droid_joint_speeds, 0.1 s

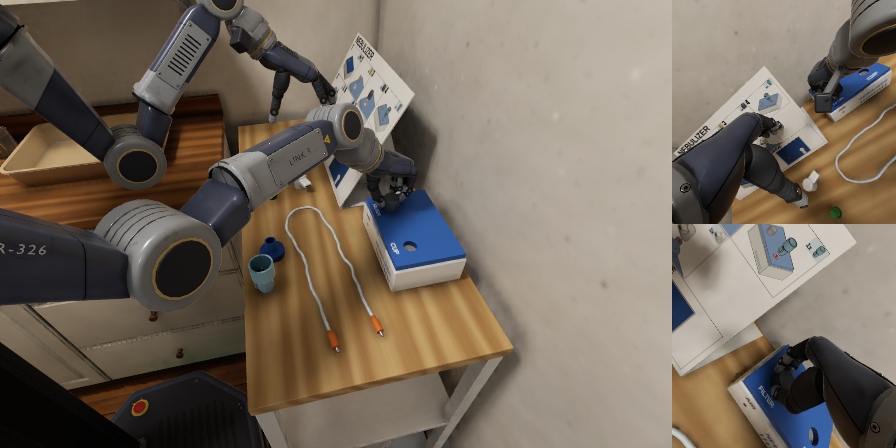R joints -29 52 -9 35 -15 -50 27, 651 101 95, 10 -6 -99, 96 26 8, 20, tips 17 29 124, 25 61 124, 4 67 125, -10 43 56, -22 42 51. L joints 9 29 7 101 12 -96 -22, 524 267 222, 0 0 -100, -98 17 0, 96, tips 15 12 123, 21 -106 124, 4 -106 125, -13 -107 122, -28 -104 102. Torso joints 692. Base. Camera 369 -379 549, 24 68 -69, 94 -34 -2

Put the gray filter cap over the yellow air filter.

[-0.01, 0.03, -0.01, -0.15, -0.02, 0.10, 0.05, 0.95, 0.000, 0.000, 0.000, 0.000, 0.000, 0.000, 0.000, 0.000, 0.000, 0.000, 0.000, 0.000, 0.000, 0.000, 0.000, 0.00, 0.01, 0.00, -0.03, 0.00, 0.01, 0.00, 0.00, 0.000, 0.000, 0.000, 0.000, 0.000, 0.000, 0.000, 0.000, 0.000, 0.000, 0.000, 0.000, 0.000, 0.000, 0.000, 0.000, 0.000, 0.000, 0.00]
